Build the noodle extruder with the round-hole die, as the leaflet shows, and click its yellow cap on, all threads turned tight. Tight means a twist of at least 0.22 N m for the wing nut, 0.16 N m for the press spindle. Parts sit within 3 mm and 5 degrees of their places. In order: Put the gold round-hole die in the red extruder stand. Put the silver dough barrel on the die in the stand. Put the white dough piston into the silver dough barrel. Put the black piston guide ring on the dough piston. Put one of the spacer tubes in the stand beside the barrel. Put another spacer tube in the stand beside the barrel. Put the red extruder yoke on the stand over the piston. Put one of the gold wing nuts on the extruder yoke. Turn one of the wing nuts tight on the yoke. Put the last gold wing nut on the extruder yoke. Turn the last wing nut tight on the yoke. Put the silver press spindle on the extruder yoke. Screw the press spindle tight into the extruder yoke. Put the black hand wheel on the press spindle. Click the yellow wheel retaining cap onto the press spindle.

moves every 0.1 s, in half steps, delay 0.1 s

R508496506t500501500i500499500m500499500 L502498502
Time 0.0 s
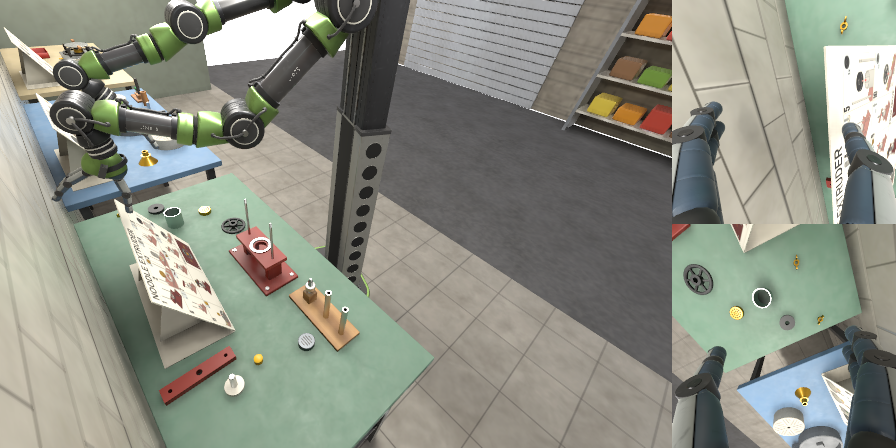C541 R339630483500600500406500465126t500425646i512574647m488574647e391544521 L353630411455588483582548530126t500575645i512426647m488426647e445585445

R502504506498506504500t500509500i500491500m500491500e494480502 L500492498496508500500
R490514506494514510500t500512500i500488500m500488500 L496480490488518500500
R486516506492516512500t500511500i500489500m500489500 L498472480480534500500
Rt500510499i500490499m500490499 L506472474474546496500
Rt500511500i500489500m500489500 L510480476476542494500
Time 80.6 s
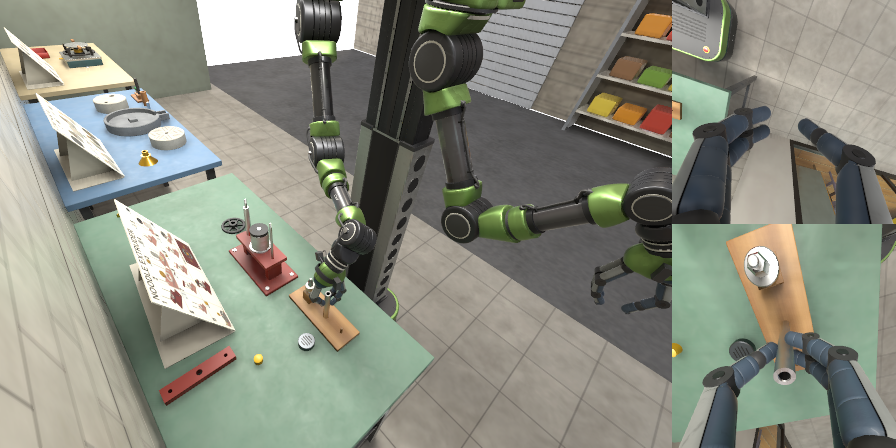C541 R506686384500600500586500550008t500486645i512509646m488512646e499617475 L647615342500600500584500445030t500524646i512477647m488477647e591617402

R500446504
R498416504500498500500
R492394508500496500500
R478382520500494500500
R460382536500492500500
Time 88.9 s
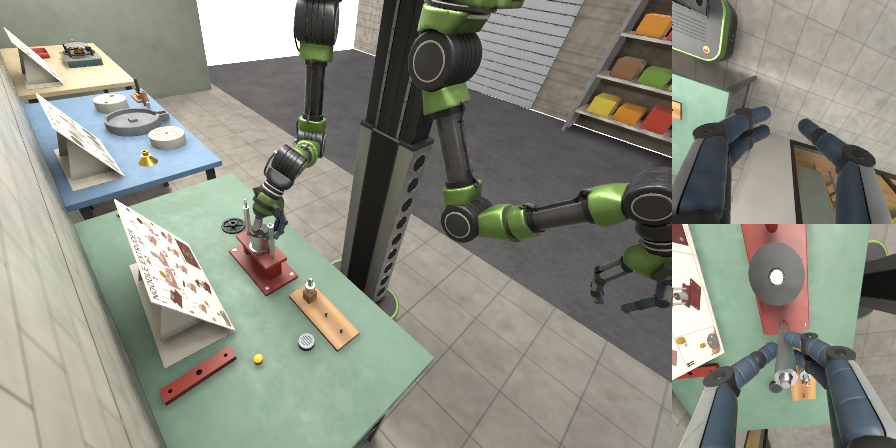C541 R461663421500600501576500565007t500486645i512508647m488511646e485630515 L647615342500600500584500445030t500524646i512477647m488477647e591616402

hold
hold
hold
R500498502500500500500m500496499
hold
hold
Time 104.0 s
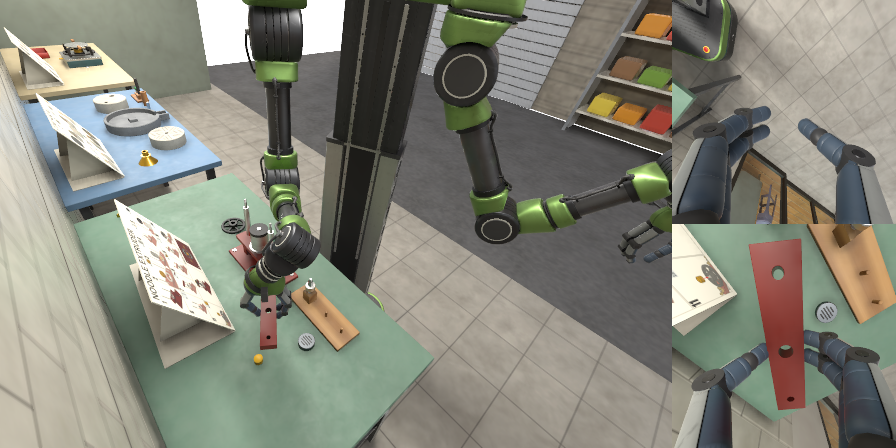C541 R462667365500600500599500513032t500477644i512526646m488526646e462628452 L682616375500600500599500486030t500524646i512477647m488477647e605617406

B474454438
R498498506 B472450432
B471449429
B471449429
B472452432
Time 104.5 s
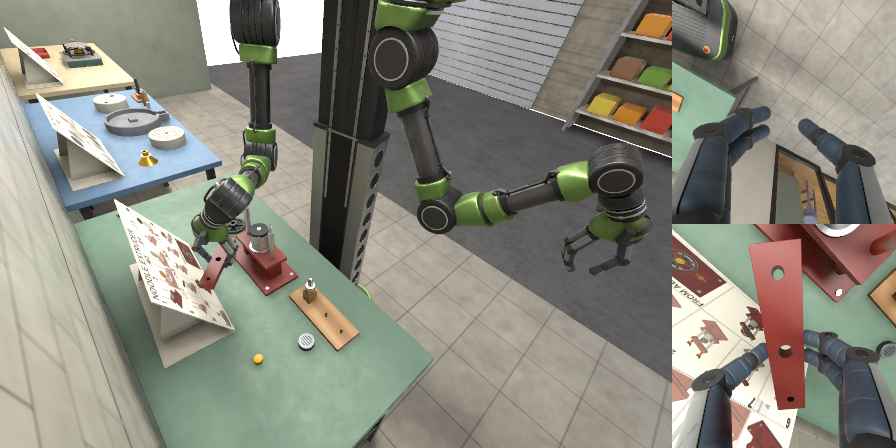C541 R420667409500600500599500487032t500477644i512526646m488526646e443628492 L634615363500600500592500462030t500524646i512477647m488477647e569616411

B475457439
B480463449
B485471461
B490481474
B496492489
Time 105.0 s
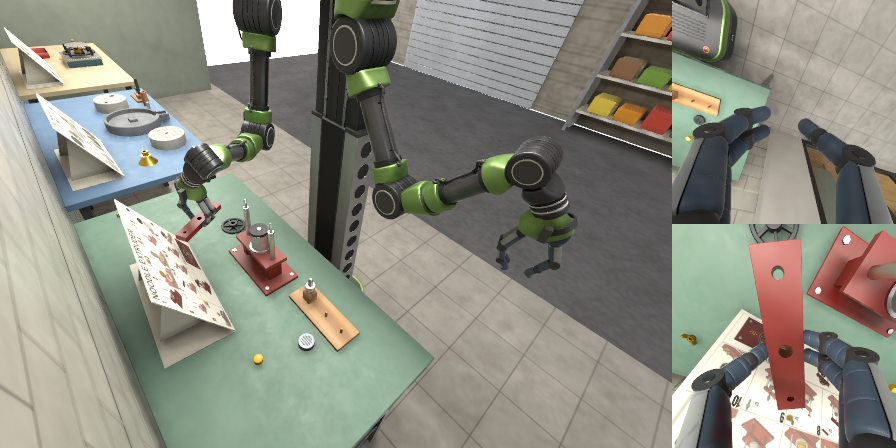C541 R399667445501600499595499469032t500477644i512526646m488526646e436628521 L602615362500600499584499446030t500524646i512477647m488477647e546616420

hold
hold
hold
hold
hold
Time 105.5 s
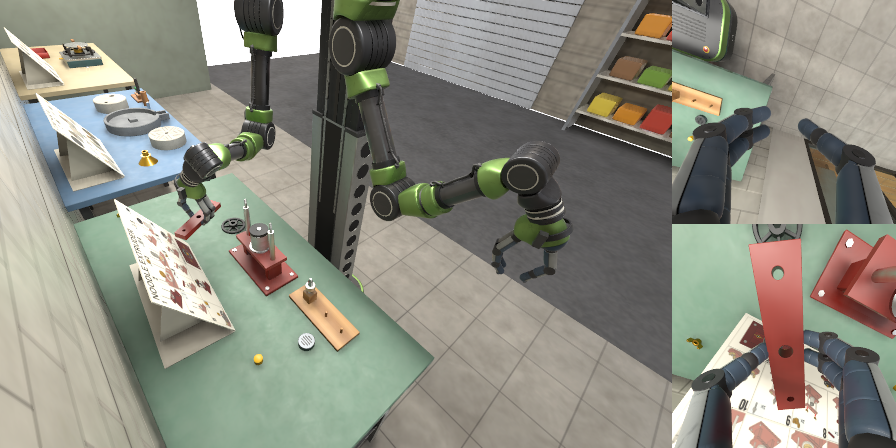C541 R399667444500600500595500469032t500477644i512526646m488526646e436628521 L602616359500600500584500446030t500524646i512477647m488477647e546616420

R498496508
hold
hold
hold
hold
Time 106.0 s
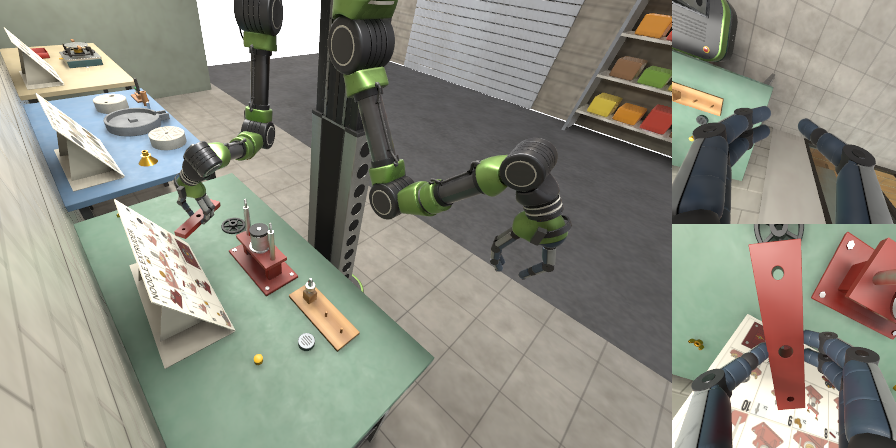C541 R399667444500600500595500469032t500477644i512526646m488526646e436628522 L602616360500600500584500446030t500524646i512477647m488477647e546616420

hold
hold
R508476502500490500500
R518452498500478500500
R542434492500464500500
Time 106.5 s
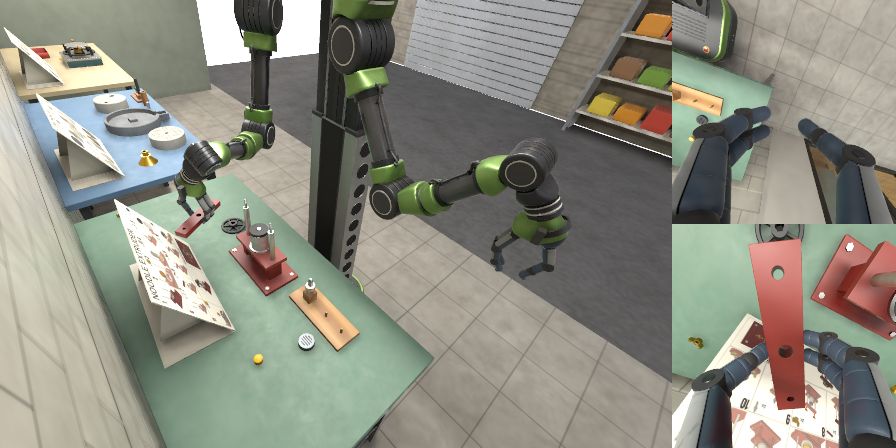C541 R400664444500600500597500474032t500477644i512526646m488526646e436628522 L602615360500600500584500446030t500524646i512477647m488477647e546616420

R566428490500452500500
R590430486500446500500
R604432484500442500500
R612436480500440500500
R614438480498440500500
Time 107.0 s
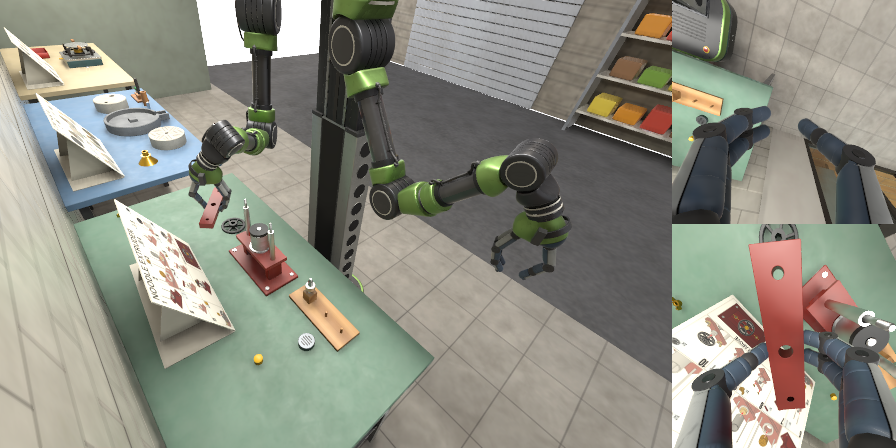C541 R419649441500600500599500514032t500477644i512526646m488526646e440628522 L602615360500600500584500446030t500524646i512477647m488477647e546616420

R614440478498440498500
R614442480500440498500
R610454480500442498500
R602470482500446500500
R576500488500456498500
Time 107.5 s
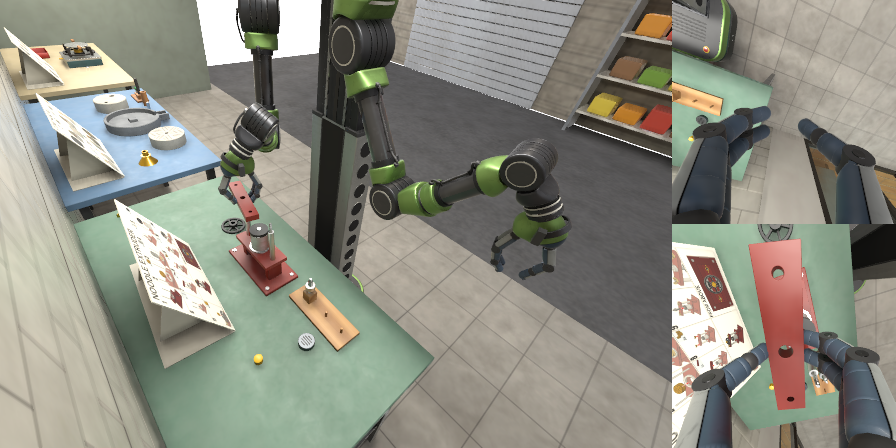C541 R444638436499600500583501556032t500477644i512526646m488526646e445628518 L602615360500600500584500446030t500524646i512477647m488477647e546617420

R546526494500470498500
R520528500500484498500
hold
hold
R500498502t500522492m500477492
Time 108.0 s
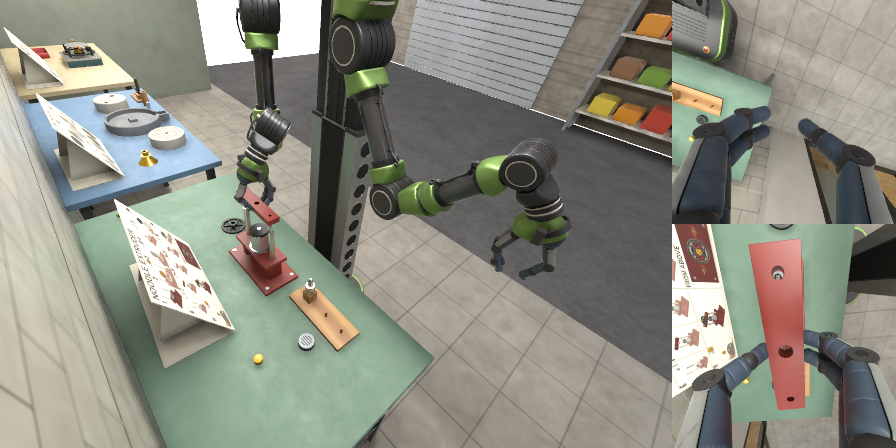C541 R449642435500600500575500567032t500477644i512526646m488526646e445628520 L602615360500600500584500446030t500524646i512477647m488477647e546617420

hold
R500498502
R498502502
R498506502
R498510502
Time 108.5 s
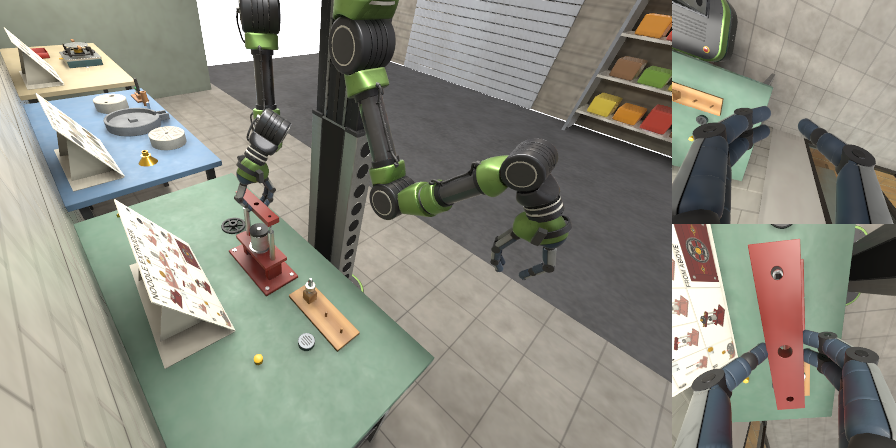C541 R449643434500600500575500567032t500476645i512525646m488525646e445628521 L602615360500600500584500446030t500524646i512477647m488477647e546617420

R500510502
R500512502
R500512502
R500512502
R500510502
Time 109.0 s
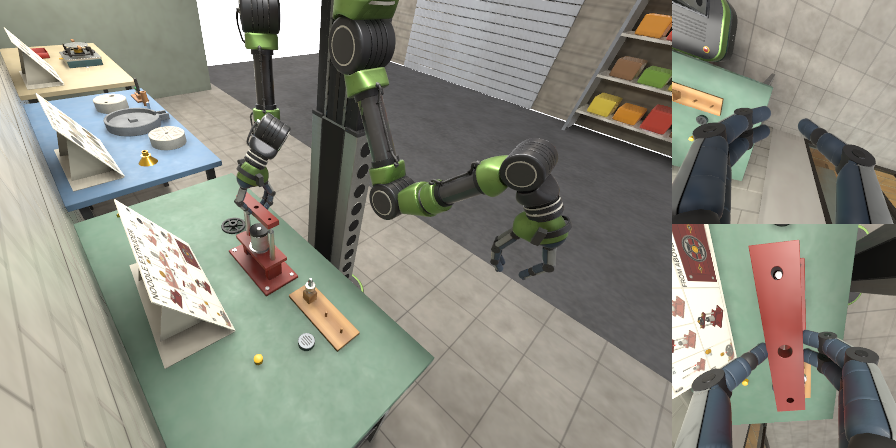C541 R449646434500600500575500567032t500476645i512525646m488525646e445628522 L602615360500600500584500446030t500524646i512477647m488477647e546617420

R500512504
R500512504
R500512502
R500510502
R500510502
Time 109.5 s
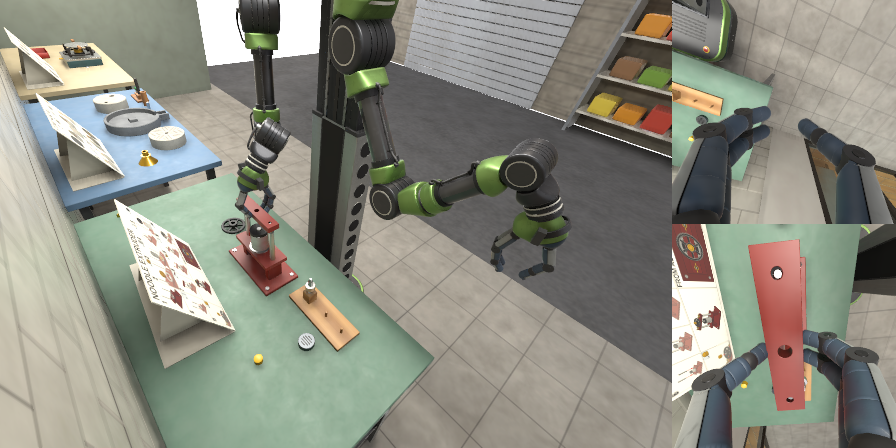C541 R449649434500600500575500567032t500476645i512525646m488525646e444628523 L602615360500600500584500446030t500524646i512477647m488477647e546617420

R500512502
R500512502
R500510502
R498510502
hold
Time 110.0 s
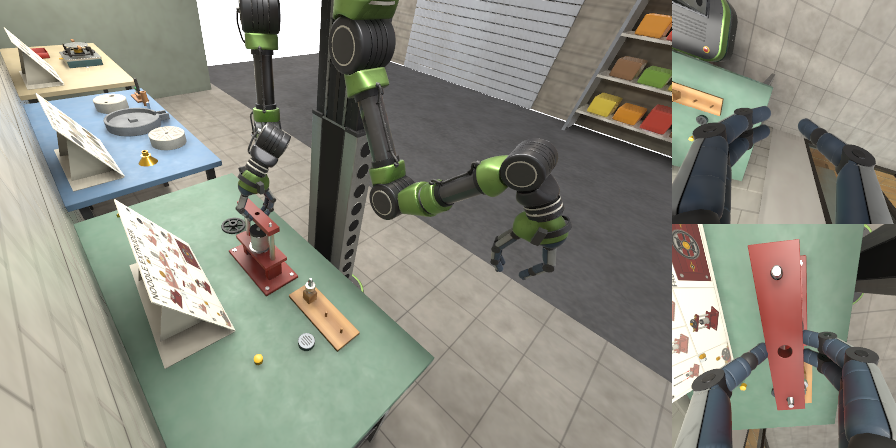C541 R449652434500600500575500567032t500476645i512525646m488525646e444629524 L602615360500600500584500446030t500524646i512477647m488477647e546617420

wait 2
R500500502t500521492i500480493m500480493
Rt500510497i500491497m500491497
Rt500499500i500501500m500501500
Rt500498500i500502500m500502500
Rt500497500i500503500m500503500
Rt500496500i500503500m500503500
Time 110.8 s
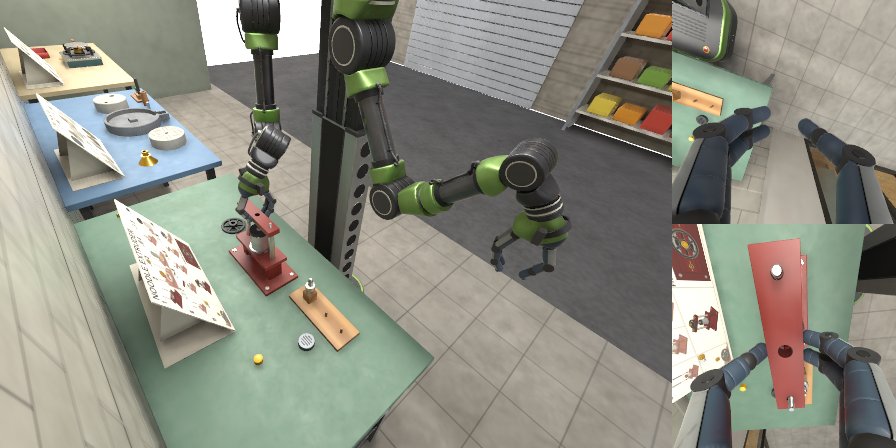C541 R449653434500600500575500567037t500474645i512528646m488528646e444629524 L602615360500600500584500446030t500524646i512477647m488477647e546617420

Rt500491500i500507500m500507500
Ri500505500m500505500
hold
hold
R500498504
R498480504
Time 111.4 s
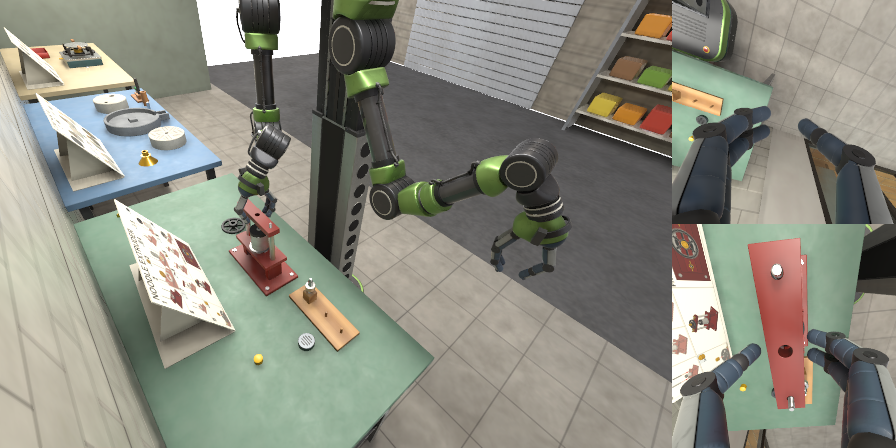C541 R449653434500600500575500567051t500465645i512533646m488533646e444629524 L602615360500600500584500446030t500524646i512477647m488477647e546617420

R498456504
R486428506498504500500
R470410514498510500500
R440426526500512500500
R410462538500514500500
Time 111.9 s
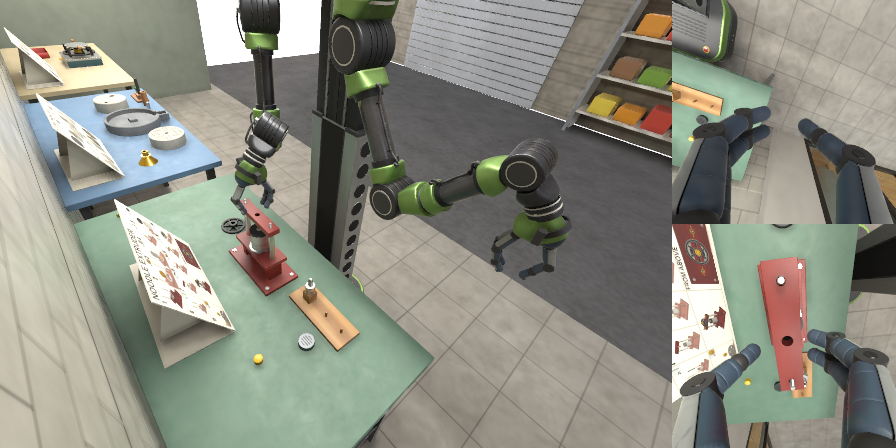C541 R446640435500600499577500564051t500465645i512533646m488534646e444628521 L602615360500600500584500446030t500524646i512477647m488477647e546616420

R390504544502514500500
R384536546500516502500
R384552544500514502500
R386560544500514502500
R386562540500514502500
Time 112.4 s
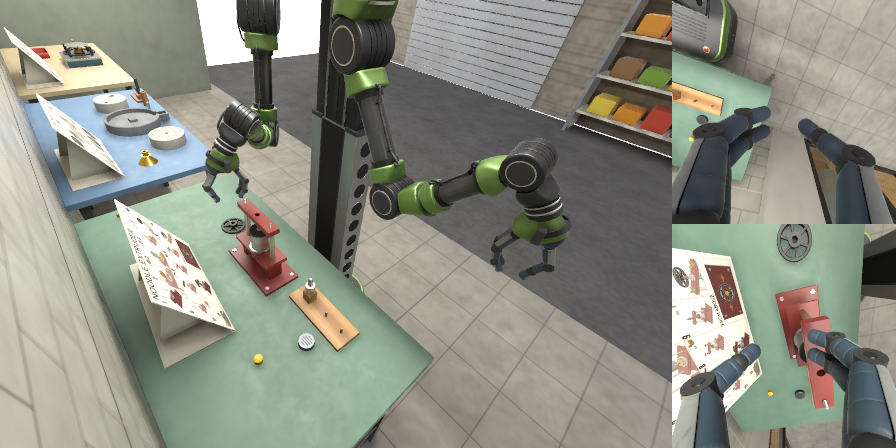C541 R422644444500600500583500555051t500465645i512533646m488534646e440630531 L602615360500600500584500446030t500524646i512477647m488477647e546616420

R386564536500516502500
R384564532500516502500
R382564526498514502500
R382564522498514502500
R382564516498514502500
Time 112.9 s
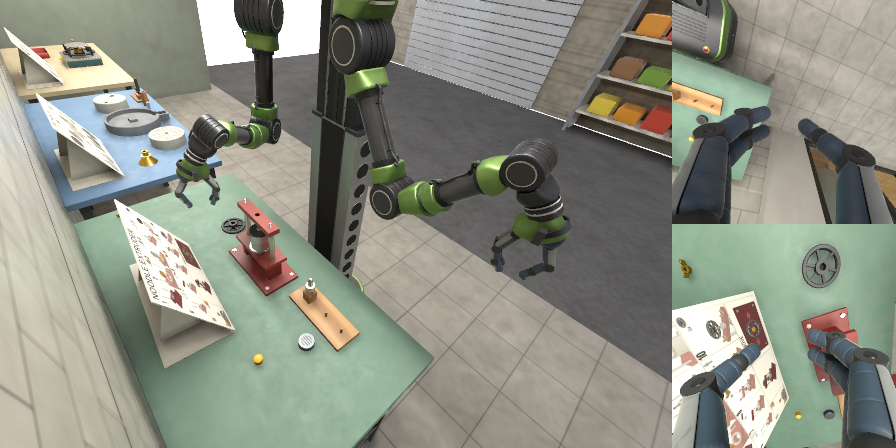C541 R397658450500600500589500546051t500465645i512533646m488534646e439630536 L602615360500600500584500446030t500524646i512477647m488477647e546616420

R380564511500514502500
R378562505500514502500
R378562499500516502500
R378562495498516502500
R380562493498514502500
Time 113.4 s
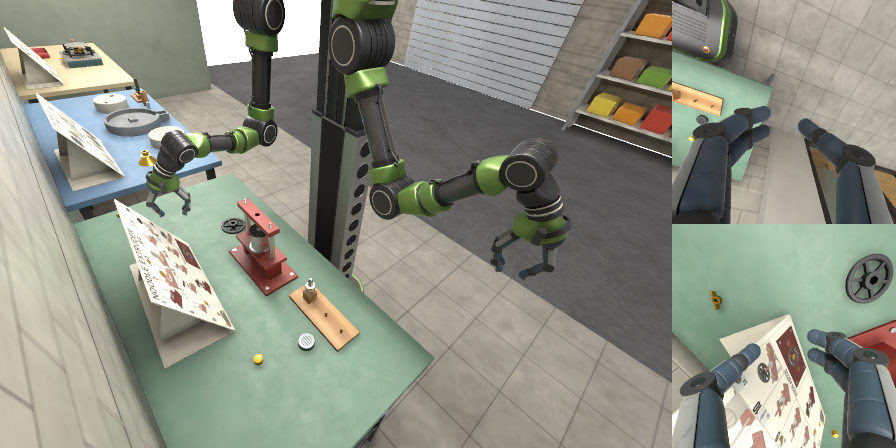C541 R370672452501600500594499535051t500465645i512533646m488534646e433629528 L602615360500600500584500446030t500524646i512477647m488477647e546616420

R380562493500514502500
R384562492500514502500
R390560492500514502500
R408556494498512502500
R430550496498510502500
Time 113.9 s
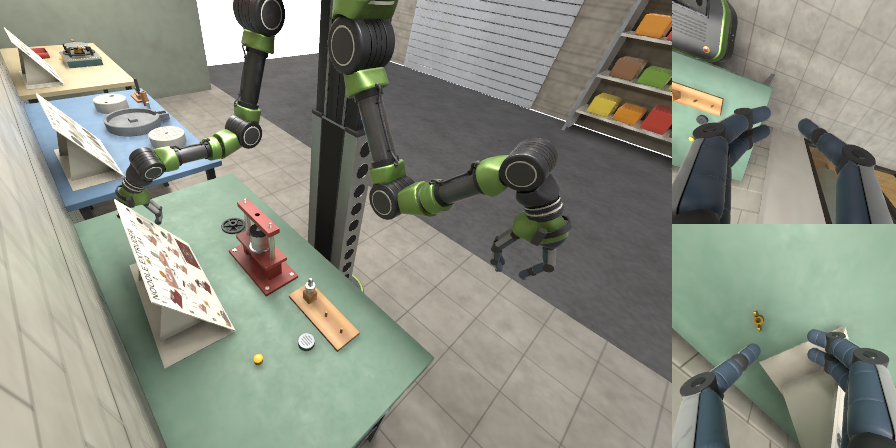C541 R345686450501600500597499525051t500465645i512533646m488534646e419625517 L602615360500600500584500446030t500524646i512477647m488477647e546616420

R458536498
R480518498
hold
hold
hold
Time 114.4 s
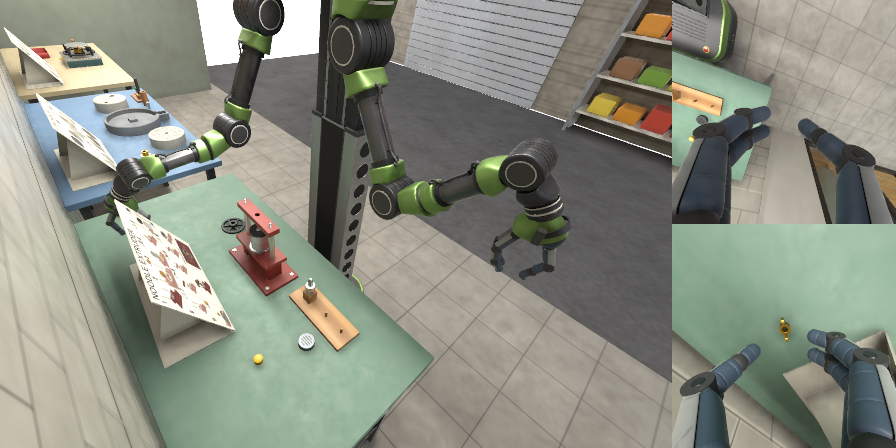C541 R338692449500600499598500522051t500465645i512533646m488534646e415623514 L602615360500600500584500446030t500524646i512477647m488477647e546616420

hold
hold
R500520502t500505500i500496500m500495500
R500540504
R500556504502500500500i500496500
R500560504t500504500i500496500m500495500
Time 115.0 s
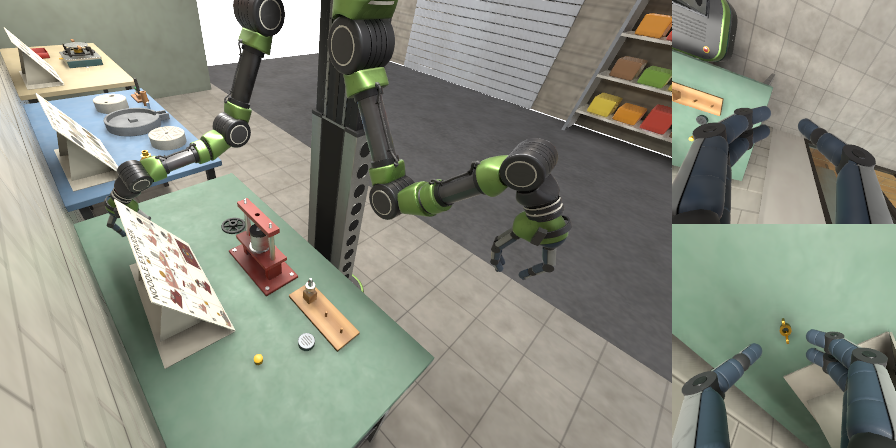C541 R338697449500600499598500522044t500469645i512531646m488530646e414622513 L602615360500600500584500446030t500524646i512477647m488477647e546616420

R500552504t500504500i500496500m500495500
R502542504t500504500i500496500m500495500
R500522502t500504500i500496500m500495500
R500510502t500504500i500496500m500495500
Rt500504500i500496500m500495500
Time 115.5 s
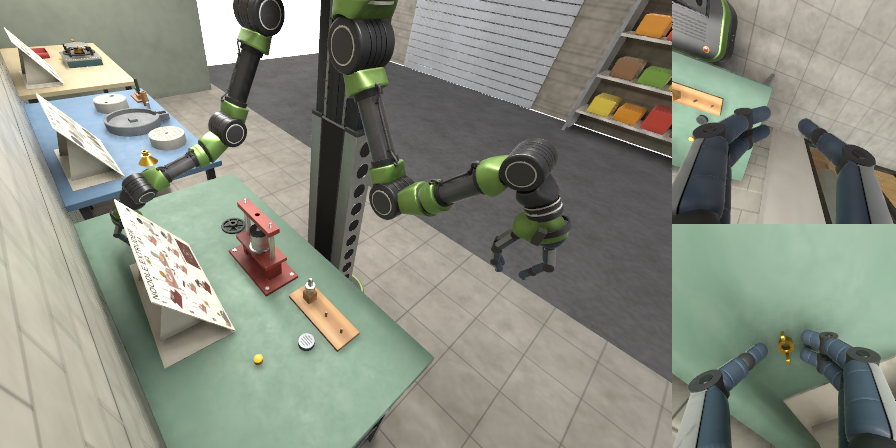C541 R337706449500600500598500522033t500474645i512525646m488524646e412621511 L602615360500600500584500446030t500524646i512477647m488477647e546616420

Rt500504500i500496500m500495500
R500500502500498500500t500504500i500496500m500495500
Rt500504500i500496500m500495500
Rt500504500i500496500m500495500
Rt500504500i500496500m500495500
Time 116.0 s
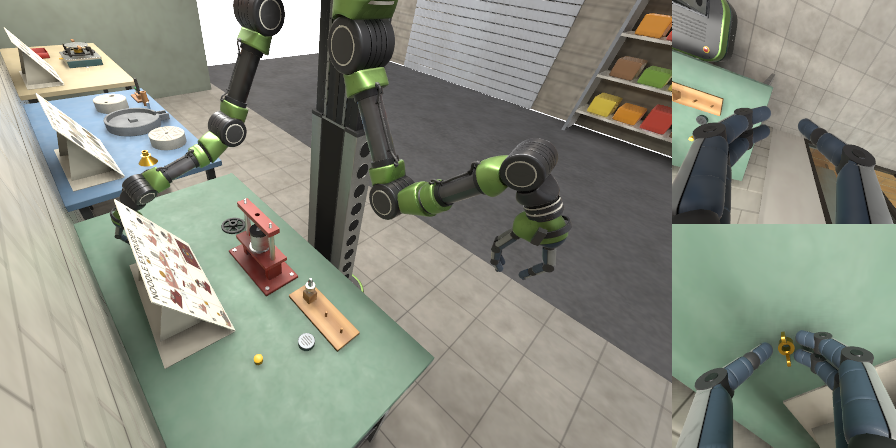C541 R337706449500600500597500522021t500480645i512520646m488517646e412621510 L602615360500600500584500446030t500524646i512477647m488477647e546616420

Rt500504500i500496500m500495500
Rt500504500i500496500m500495500
Rt500504500i500496500m500495500
Rt500504500i500496500m500495500
Rt500499500i500496500m500495500
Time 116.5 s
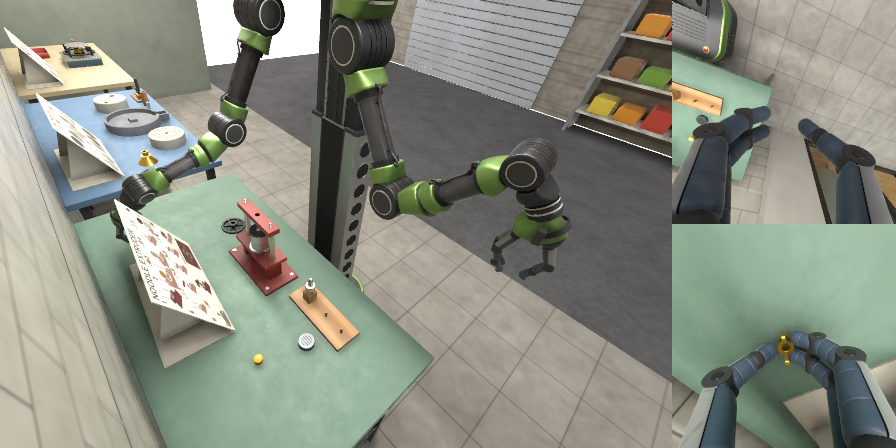C541 R337706449500600500597500523011t500485645i512515646m488511647e412621511 L602615360500600500584500446030t500524646i512477647m488477647e546616420

Rt500501500i500499500m500498499
Rt500505498i500498499m500496498
R502496504t500510496i500496498m500495497
R510478506t500511496i500494498m500493497
R522456508500498500500
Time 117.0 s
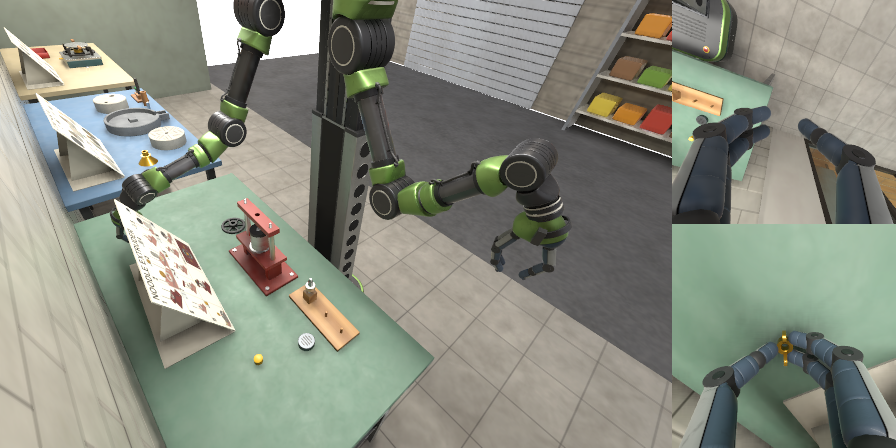C541 R338706449500600501597500523008t500486645i512514646m488509646e413621511 L602615360500600500584500446030t500524646i512477647m488477647e546616420

R548438512498496502500t500508497i500493497
R572430518500492500500i500492497m500493497
R594426522500492500500
R602424524500492500500
R608426526500490498500
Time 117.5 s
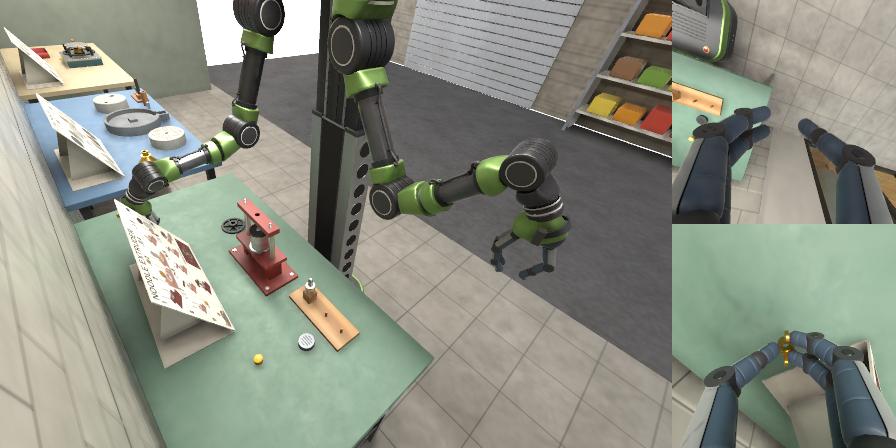C541 R351692452499600500596501526007t500487645i512514646m488509646e427628523 L602615360500600500584500446030t500524646i512477647m488477647e546616420

R610426526500490498500
R612426524500490498500
R612426518500490498500
R612426514500490498500
R612426508500490498500
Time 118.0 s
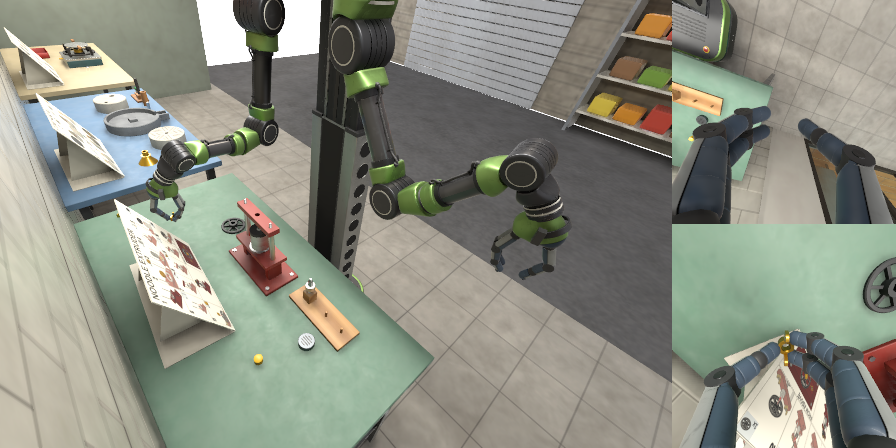C541 R375676457499600500594501534007t500487645i512514646m488509646e439630537 L602615360500600500584500446030t500524646i512477647m488477647e546616420

R612426504500492498500
R610426498500492498500
R610424492502492498500
R610426488502490498500
R612426482500490498500
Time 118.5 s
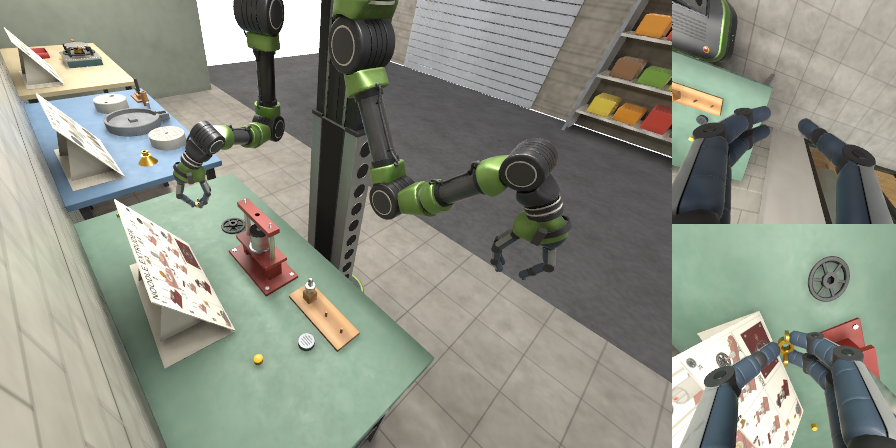C541 R399660457499600500592501540007t500487645i512514646m488509646e441630542 L602615360500600500584500446030t500524646i512477647m488477647e546616420

R610426476500490498500
R610426472500490498500
R610428472500490498500
R610438472500492498500
R604454472500492498500
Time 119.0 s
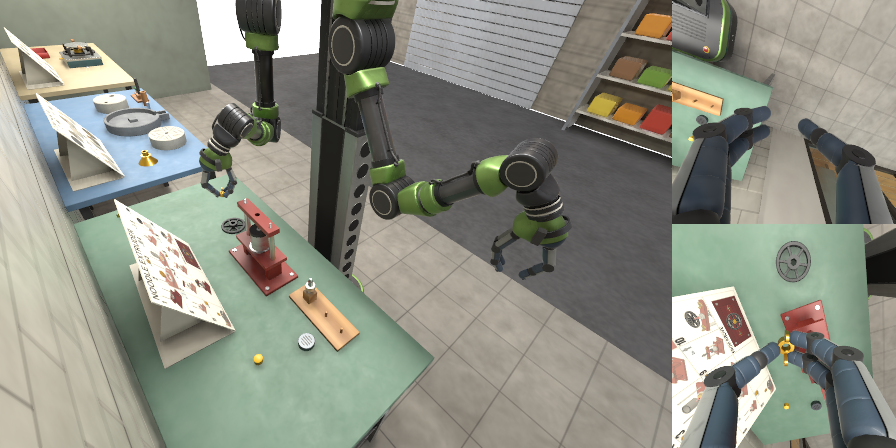C541 R423644451499600500588501547007t500487645i512514646m488509646e441630535 L602615360500600500584500446030t500524646i512477647m488477647e546616420

R582486478
R554514486500496498500
R528522494
hold
R502504502500498500500
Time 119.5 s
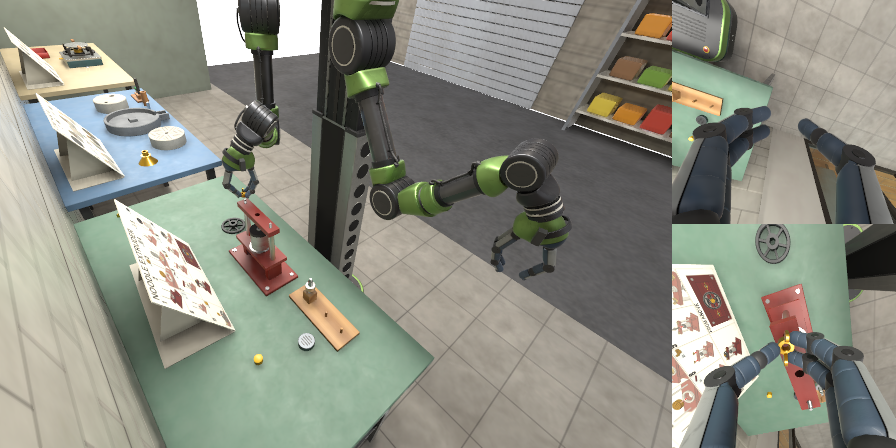C541 R437643448500600500587500550007t500487645i512514646m488509646e442630531 L602615360500600500584500446030t500524646i512477647m488477647e546617420

hold
hold
hold
R500502502500500498500
R500504504
R498508504t500507498i500491497m500494498
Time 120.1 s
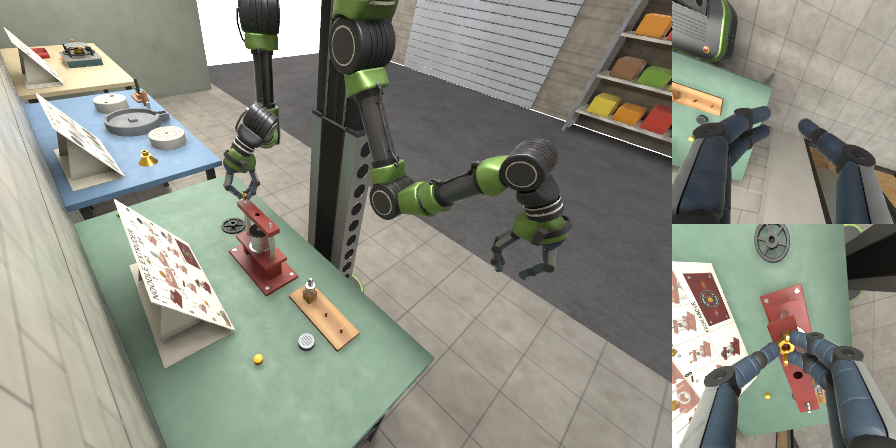C541 R437644447500600500586500550007t500487645i512514646m488509646e442630531 L602615360500600500584500446030t500524646i512477647m488477647e546616420

R500510504
R500512504
R500512504
R500508502
R500504502
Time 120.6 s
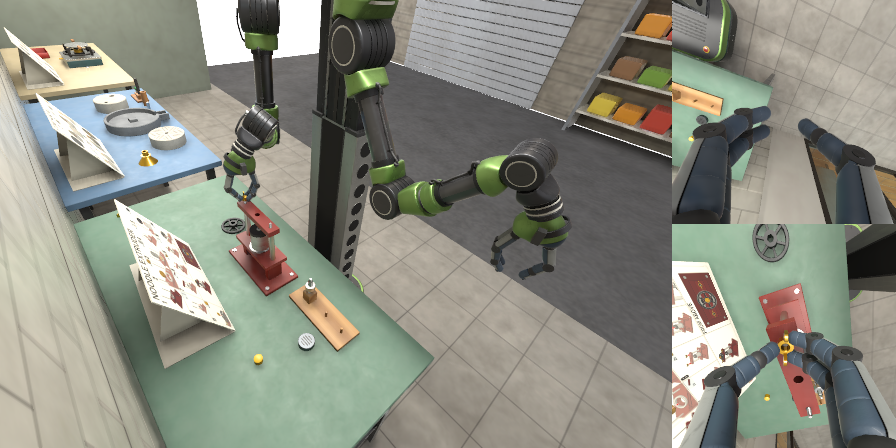C541 R437646448500600500586500550007t500487645i512513646m488509646e442630533 L602615360500600500584500446030t500524646i512477647m488477647e546616420

hold
hold
Rt500505498i500495498m500496499
Rt500501500i500499500m500499500
Rt500499500i500501500m500501500
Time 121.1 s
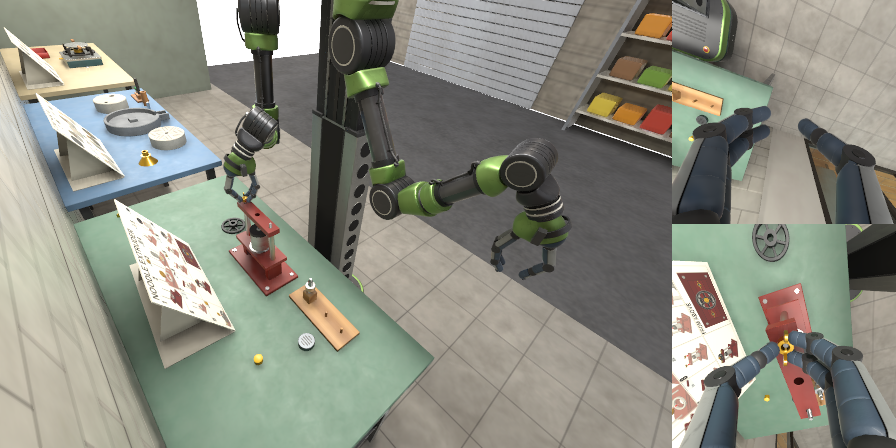C541 R437646448500600500586500550008t500486645i512513646m488509647e442630533 L602615360500600500584500446030t500524646i512477647m488477647e546616420

Rt500498500i500502500m500502500
Rt500497500i500503500m500504500
Rt500495500i500505500m500507500
Rt500486500i500514500m500518500
Rt500486500m500518500
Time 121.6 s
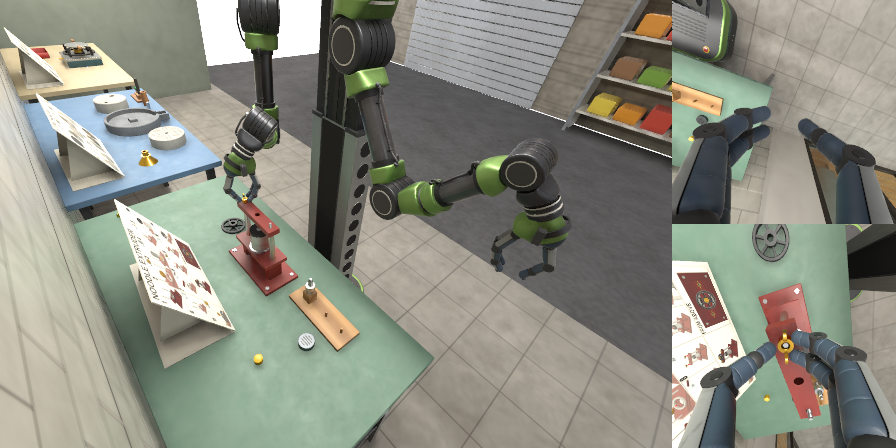C541 R437646448500600500586500550021t500480646i512519647m488517647e442630533 L602615360500600500584500446030t500524646i512477647m488477647e546616420

Rm500514500
Ri500505500m500506500
hold
hold
R504498506
R514498512
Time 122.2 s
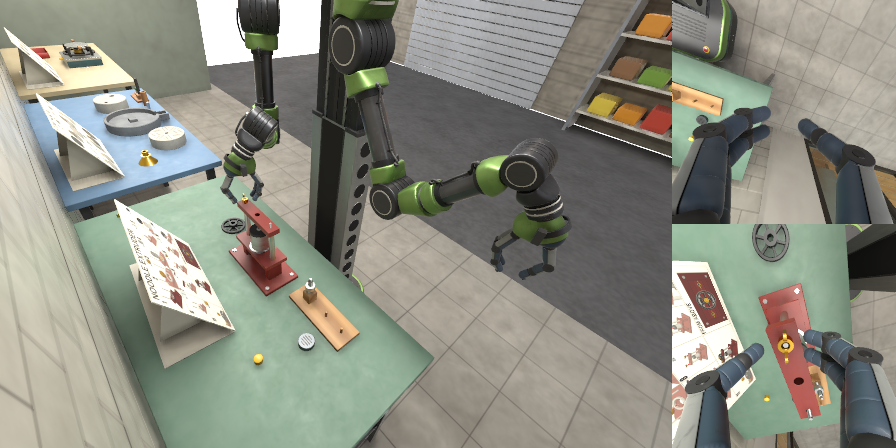C541 R438646448500600500586500550044t500469646i512530647m488530647e442630533 L602615360500600500584500446030t500524646i512477647m488477647e546616420

R520498518
R518498514
hold
R502498504
hold
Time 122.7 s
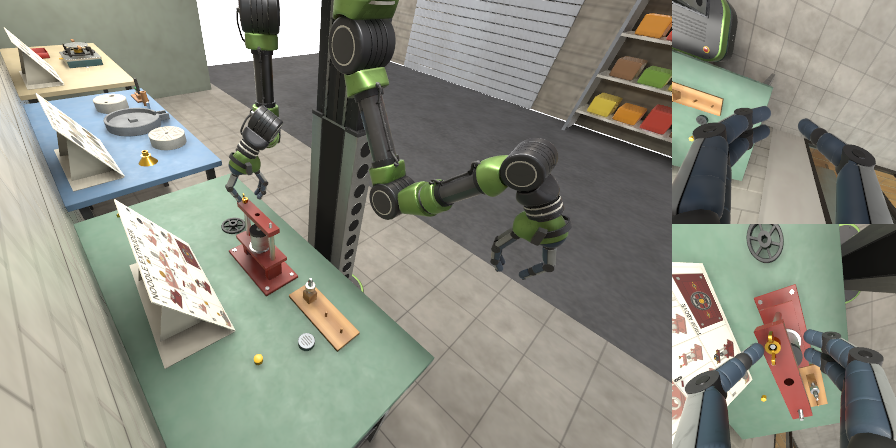C541 R440646450500600500586500550044t500469646i512530647m488530647e442630534 L602615360500600500584500446030t500524646i512477647m488477647e546616420

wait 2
R498500518
R498500532498500502500
R506500542
R516500540
R528500532
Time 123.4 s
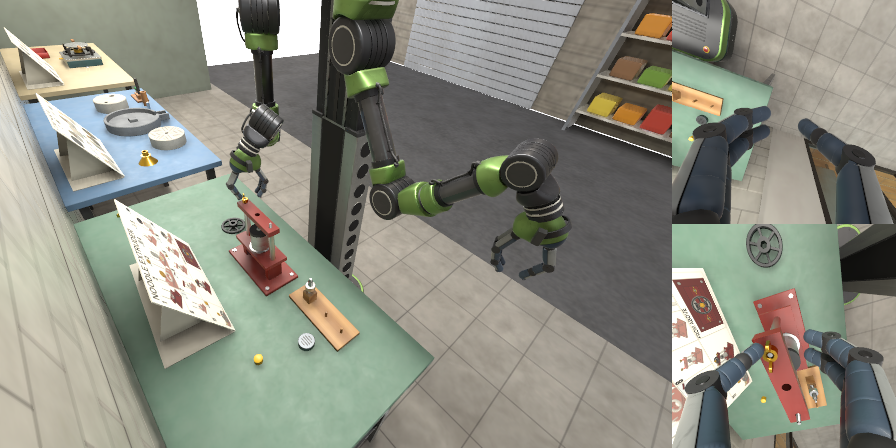C541 R441646454499600499586501550044t500468646i512530647m488530647e440630540 L602615360500600500584500446030t500524646i512477647m488477647e546616420

R538500520
R542500504
R540500490t500504500
R532500476
R522500466t500504499
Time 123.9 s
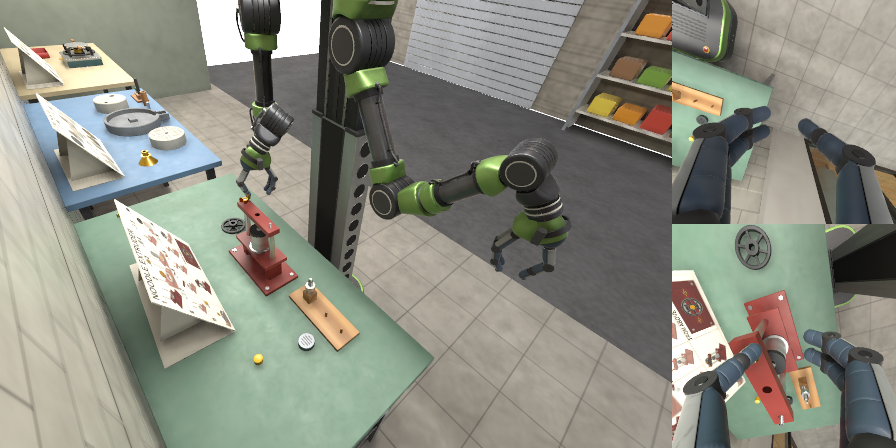C541 R448646456499600499586501550045t500468646i512530647m488530647e441630538 L602615360500600500584500446030t500524646i512477647m488477647e546616420

R504500462
R490500460
R474500468
R464500478t500497501
R458500494
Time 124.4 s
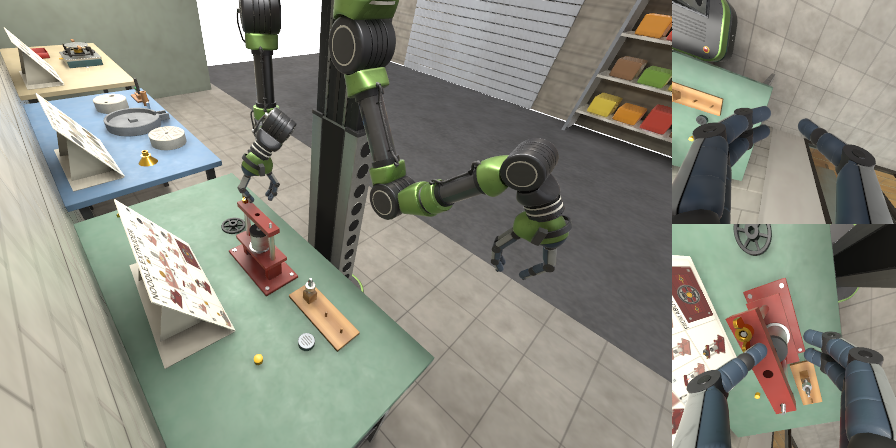C541 R448646448499600500586501550040t500473644i512530647m488530647e443630532 L602615360500600500584500446030t500524646i512477647m488477647e546616420

R458500510t500495501
R464500526t500495501
R474500536
R488500544t500496501
R502500546t500498500
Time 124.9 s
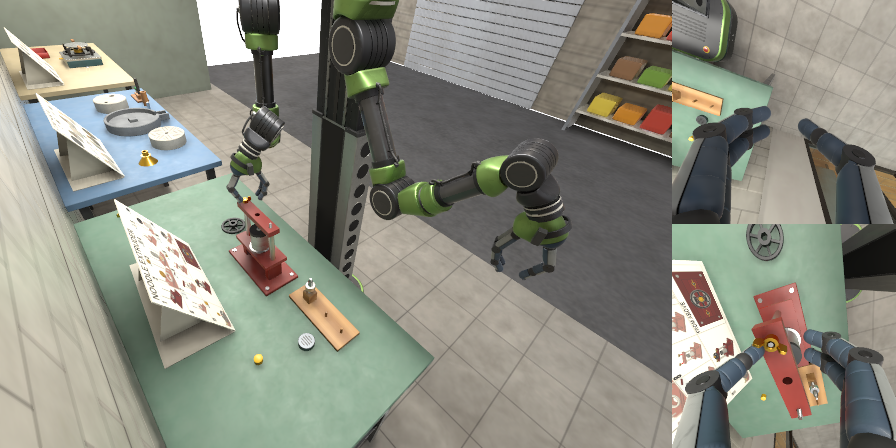C541 R440646451500600499586501551045t500468646i512530647m488530647e441630537 L602615360500600500584500446030t500524646i512477647m488477647e546617420

R518500542
R530500532t500502499
R540500516t500504499
R542500502t500505499
R538500486t500506499
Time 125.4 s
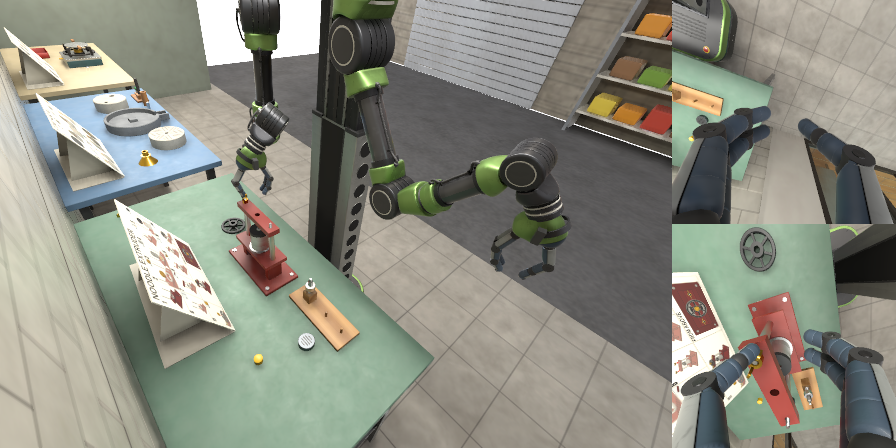C541 R445647457499600499586501550048t500465646i512530647m488530647e440630540 L602615360500600500584500446030t500524646i512477647m488477647e546616420

R532500474
R518500464t500505500
R504500462t500503500
R486498464
R472498470t500499501
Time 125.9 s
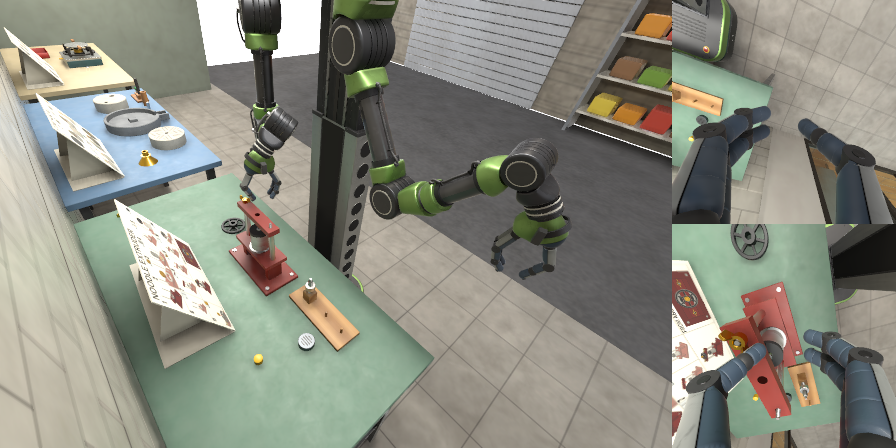C541 R450647451499600499587501550040t500473645i512530647m488530647e442630533 L602615360500600500584500446030t500524646i512477647m488477647e546616420

R462500482t500497501
R458500496500500500500t500495501
R460500512t500494501
R464500524t500494501
R476500536t500494501
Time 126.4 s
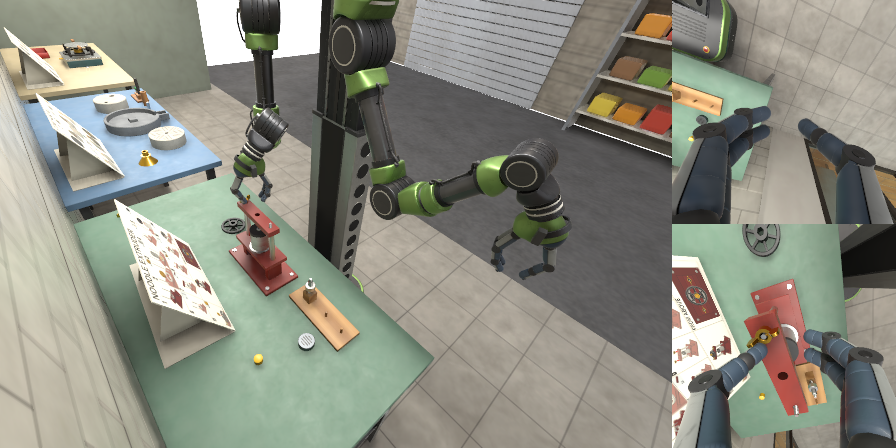C541 R443647448500600500586501550041t500471645i512530647m488530647e442630534 L602615360500600500584500446030t500524646i512477647m488477647e546617420

R488500546t500496500
R506500546
R520500542
R532500530
R540500516t500504500
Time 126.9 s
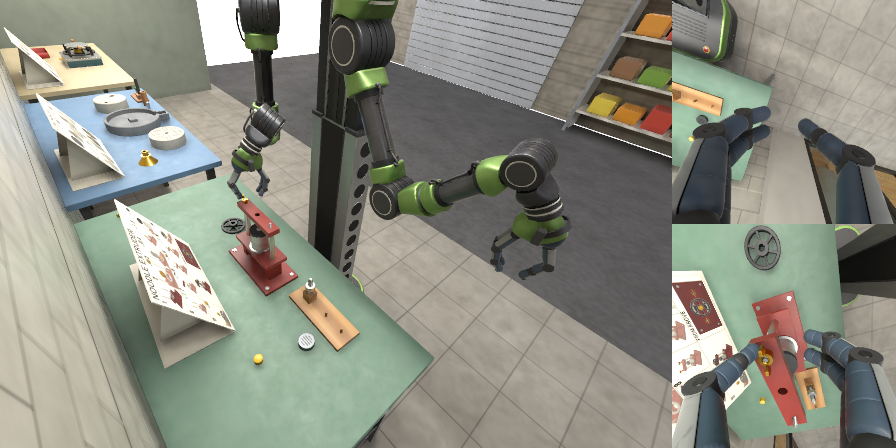C541 R442647456499600500586501550049t500464646i512530647m488530647e440630541 L602615360500600500584500446030t500524646i512477647m488477647e546616420

R542500498t500505500
R538500484t500506499
R528498472t500506499
R516498464t500505499
R500498460
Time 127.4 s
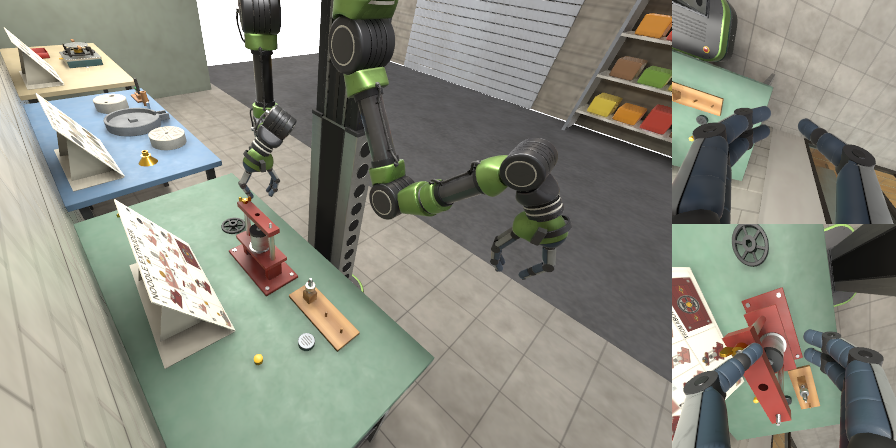C541 R450647454499600500587501550043t500470645i512530647m488530647e442630536 L602615360500600500584500446030t500524646i512477647m488477647e546616420

R486500462t500501500
R472500472t500499500
R462500484
R456500500t500496501
R458500514t500495501
